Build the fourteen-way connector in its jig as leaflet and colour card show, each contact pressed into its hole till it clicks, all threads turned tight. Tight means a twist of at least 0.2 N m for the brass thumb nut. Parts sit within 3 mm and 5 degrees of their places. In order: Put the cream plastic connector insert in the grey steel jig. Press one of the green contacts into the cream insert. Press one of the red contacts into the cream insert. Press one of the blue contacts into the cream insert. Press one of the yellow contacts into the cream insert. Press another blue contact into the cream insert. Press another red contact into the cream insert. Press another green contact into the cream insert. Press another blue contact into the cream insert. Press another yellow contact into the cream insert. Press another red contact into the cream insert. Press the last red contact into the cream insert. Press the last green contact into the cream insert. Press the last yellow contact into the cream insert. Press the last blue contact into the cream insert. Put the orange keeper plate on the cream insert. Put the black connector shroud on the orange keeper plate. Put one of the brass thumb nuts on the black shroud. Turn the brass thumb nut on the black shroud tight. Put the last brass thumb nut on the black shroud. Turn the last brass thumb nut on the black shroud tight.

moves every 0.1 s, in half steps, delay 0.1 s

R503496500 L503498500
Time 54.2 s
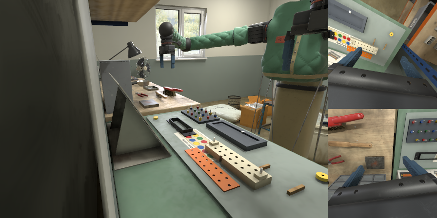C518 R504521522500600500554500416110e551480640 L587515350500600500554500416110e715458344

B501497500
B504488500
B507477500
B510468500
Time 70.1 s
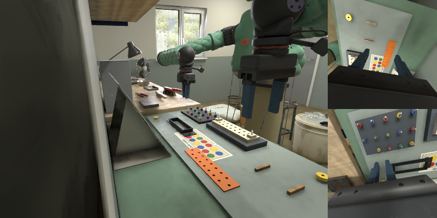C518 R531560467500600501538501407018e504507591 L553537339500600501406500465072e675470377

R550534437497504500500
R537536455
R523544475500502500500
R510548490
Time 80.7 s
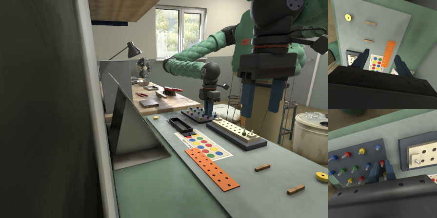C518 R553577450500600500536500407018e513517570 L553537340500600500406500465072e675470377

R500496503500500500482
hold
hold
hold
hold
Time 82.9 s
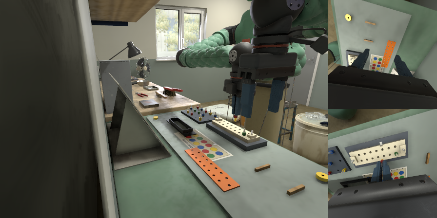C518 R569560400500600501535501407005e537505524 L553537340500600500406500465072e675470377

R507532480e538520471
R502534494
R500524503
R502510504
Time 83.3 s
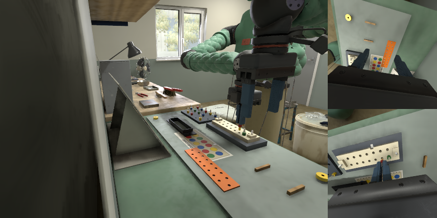C518 R569568397500600500535500407005e541508521 L553536340500600500406500465072e675470377

hold
hold
hold
R500500503
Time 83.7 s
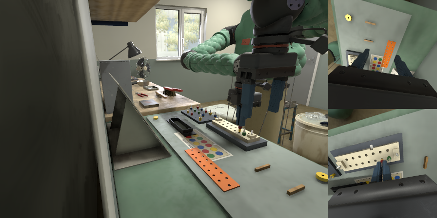C518 R570568397500600500536500407005e541508521 L553537340500600500406500465072e675470377

R500504503
R502506504
R502506504
R500508503
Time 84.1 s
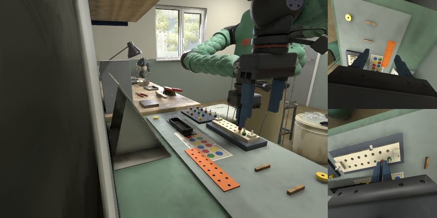C518 R570570397500600500536500407005e541509521 L553536340500600500406500465072e675470377

R500510503
R500506503
R500504503
R500506503
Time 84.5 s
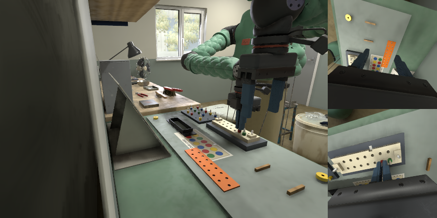C518 R569572397500600500535501407005e542510521 L553537340500600500406500465072e675470377

R502506504
R500510503
R500514503
R500516503
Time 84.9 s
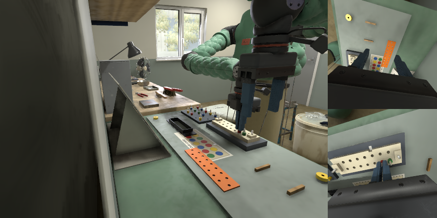C518 R569573397500600500535500406005e542510521 L553536340500600500406500465072e675470377

hold
hold
R500502503
R500496503500500500510
R500496503500500500508
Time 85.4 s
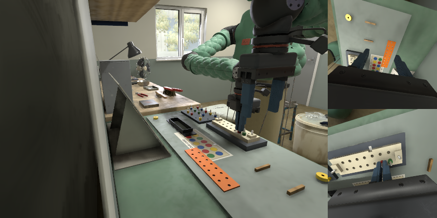C518 R569573397500600500535500406005e542510521 L553537340500600500406500465072e675470377

hold
R502496504
R502492504
R502478504
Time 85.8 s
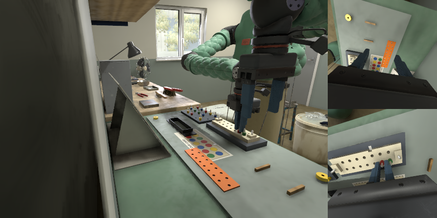C518 R569573397500600500535500406013e542510521 L553537340500600500406500465072e675470377

R501462508500500500505
R497458532
R494464560
R491476585e457516556
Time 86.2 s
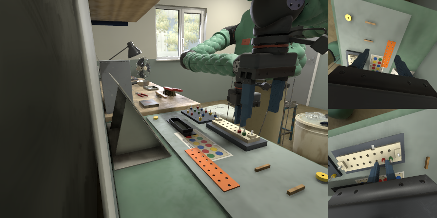C518 R569566401500600500535501406018e536507527 L553537340500600500406500465072e675470377

R490490599
R490498603500500500500
R492498600
R492500600
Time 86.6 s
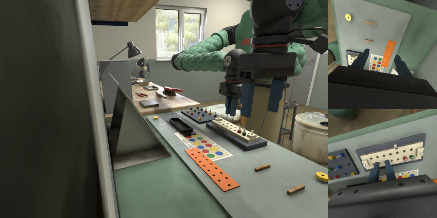C518 R567564419499600499536500407018e526510540 L553536340500600500406500465072e675470377

R491500602e465520573
R491498602
R490502599
R493512581
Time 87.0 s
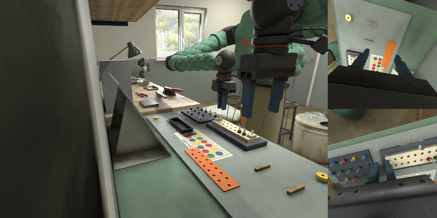C518 R565564443499600499535500407018e515513563 L553536340500600500406500465072e675470377

R497524559
R498534533
R499540514
R501542506
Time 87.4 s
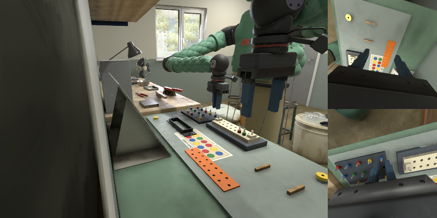C518 R564571454500600500536500407018e513517570 L553536340500600500406500465072e675470377

R502534504
R499518504
hold
hold
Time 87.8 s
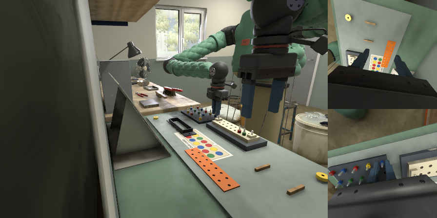C518 R563577454500600500535500406018e514519571 L553537340500600500406500465072e675470377

hold
R502496501500500500482
hold
hold
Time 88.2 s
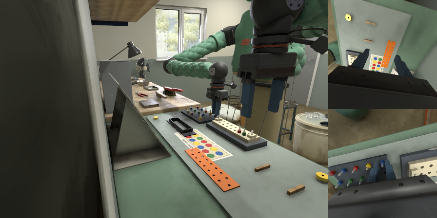C518 R564577454500600500535500407005e514519570 L553536340500600500406500465072e675470377

R500498503
R500494503
R500480503
R500462503
R501438498e499482484
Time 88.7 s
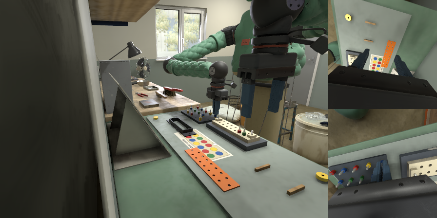C518 R563574454500600500535500406005e513517570 L553537340500600500406500465072e675470377

R504424488
R507440453
R508462417
R512482398
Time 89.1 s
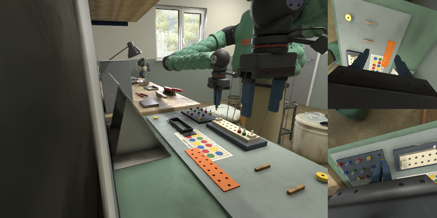C518 R564561447500600500536500407005e515511560 L553536340500600500406500465072e675470377

R510490394
R508492397
R508492400e558492406
R510492401e565496406
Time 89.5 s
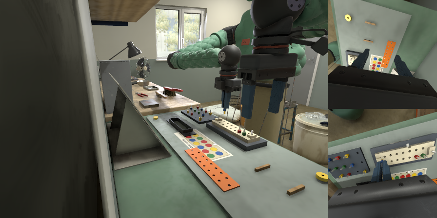C518 R566560423500600501535501406005e525507540 L553537340500600500406500465072e675470377

R509496405
R506512430
R503528458
R501536481
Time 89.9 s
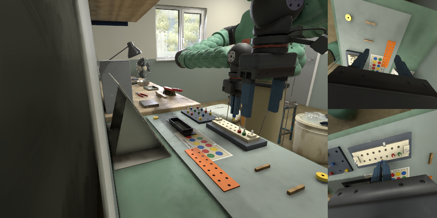C518 R567561405500600501535501406005e534506528 L553536340500600500406500465072e675470377

R500534497
R499520504
hold
hold
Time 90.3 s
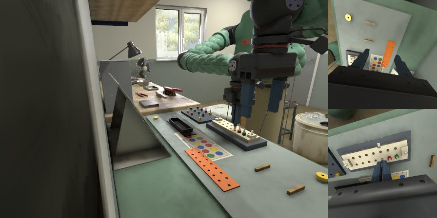C518 R567568403500600500535500406005e536509526 L553536340500600500406500465072e675470377

hold
R503500502
R503504502
R500506503
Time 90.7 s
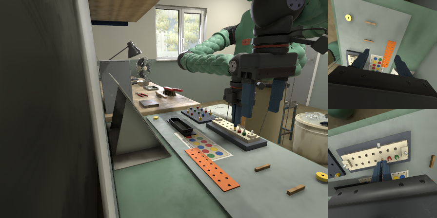C518 R568569403500600500536500407005e537509526 L553537340500600500406500465072e675470377

R499506504
R500506503
R500506503
R500506503
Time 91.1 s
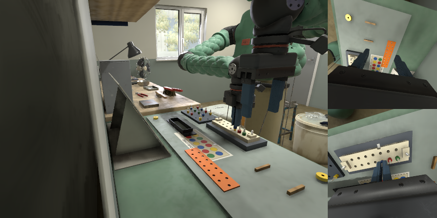C518 R568571403500600500536500407005e537510526 L553537340500600500406500465072e675470377

R500506503
R500506503
R502506504
R502510504
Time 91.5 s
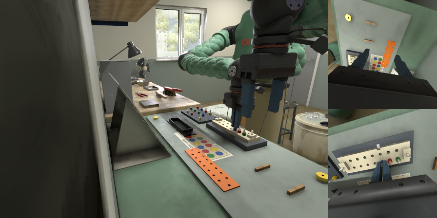C518 R568572403500600500536500407005e537511526 L553536340500600500406500465072e675470377

R500516503
R500516503
hold
hold
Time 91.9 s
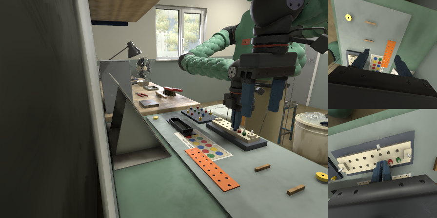C518 R568573403500600500536500407005e538511526 L553536340500600500406500465072e675470377

R500504503
R500496503500500500510
R500496503500500500508
hold
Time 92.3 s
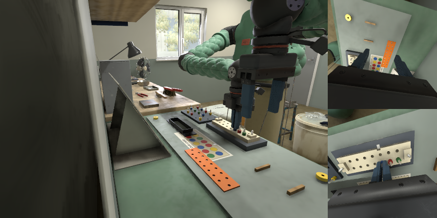C518 R568573403500600501536500407012e537511526 L553537340500600500406500465072e675470377

R502494504
R502492504
R500476503
R498460506500500500505
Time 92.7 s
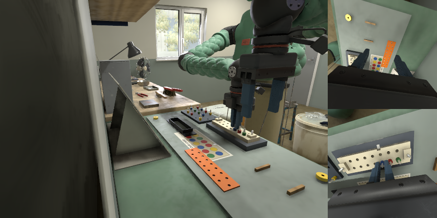C518 R568571403500600500536500407013e537510526 L553536340500600500406500465072e675470377

R485458531e487496515
R470466559
R457480580
R450490590
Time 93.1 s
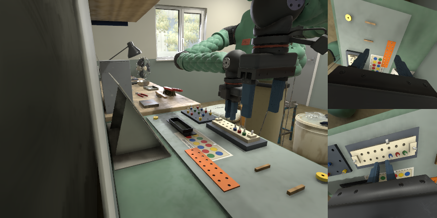C518 R562565413500600500536500407018e528508537 L553536340500600500406500465072e675470377

R448498593
R449498591
R452498591e464516577
R452500591e467516577
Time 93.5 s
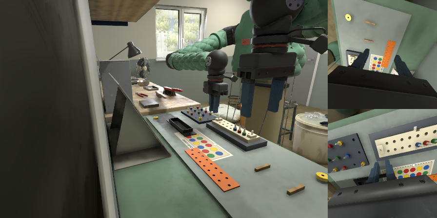C518 R550564433500600500536500407018e516510556 L553536340500600500406500465072e675470377

R458510576
R467518555
R483532534
R494542515
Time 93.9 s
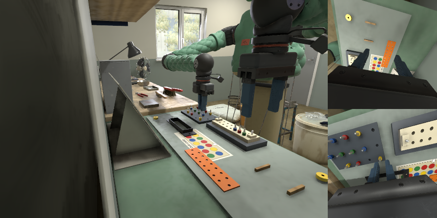C518 R543569446500600500536500407018e512512569 L553536340500600500406500465072e675470377

R500542507
R500534503
R500518503
hold
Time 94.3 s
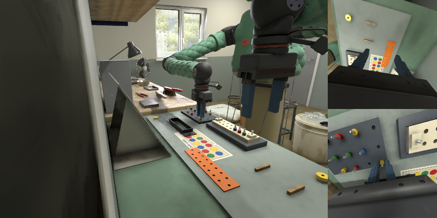C518 R543577446500600501536501407018e513515569 L553537340500600500406500465072e675470377

hold
hold
R500498503498500499482
hold
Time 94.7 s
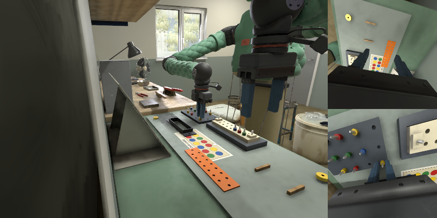C518 R543577446500600500536500407015e513515570 L553536340500600500406500465072e675470377

hold
hold
R500494503
R500482503
R502464501
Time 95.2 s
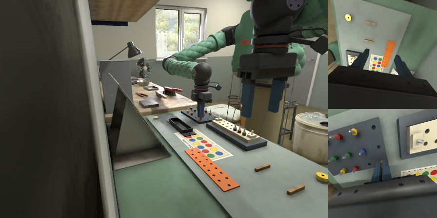C518 R542576446501600500536500407005e512515570 L553537340500600500406500465072e675470377

R502444501
R506430495
R522438469
R539454442
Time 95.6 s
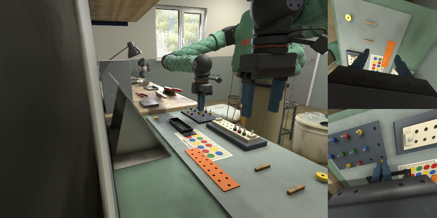C518 R543565445500600500536500407005e512509566 L553536340500600500406500465072e675470377

R551472423e542496404
R551488419e549502405
R551494419499500502500e555502404
R550492420
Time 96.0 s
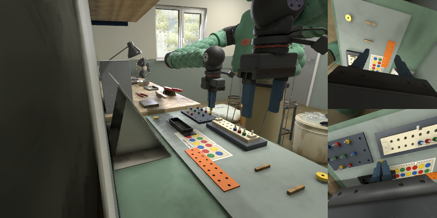C518 R554560427501600501535500407005e521507547 L553537340500600500406500465072e675470377

R548494426
R544498433
R532514452
R521528471
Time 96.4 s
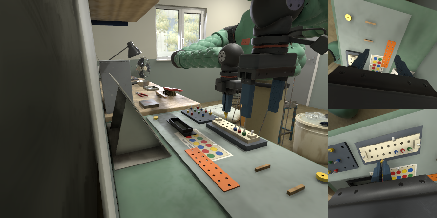C518 R563560412500600501535500406005e528506535 L553537340500600500406500465072e675470377

R510534490
R503530500
R500518503
R500504503
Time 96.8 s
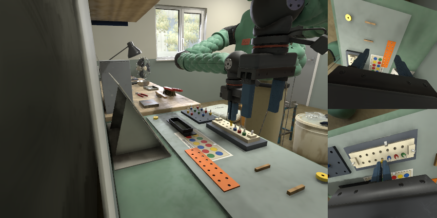C518 R566568408500600500536500407005e532509531 L553537340500600500406500465072e675470377

hold
R502496504
hold
R502498504
